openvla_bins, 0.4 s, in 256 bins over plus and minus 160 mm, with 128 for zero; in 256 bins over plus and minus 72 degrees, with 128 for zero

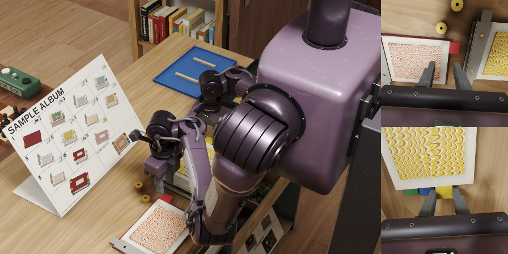R 60 34 1736, 0 76 65, -83 -36 43, 31. L -71 158 1510, 1 76 65, 56 -54 63, 35. Base. Camera 1204, 0 -76 -65

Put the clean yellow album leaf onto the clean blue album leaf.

127 135 134 128 128 128 2 128 128 128 128 128 128 81 128 128 128
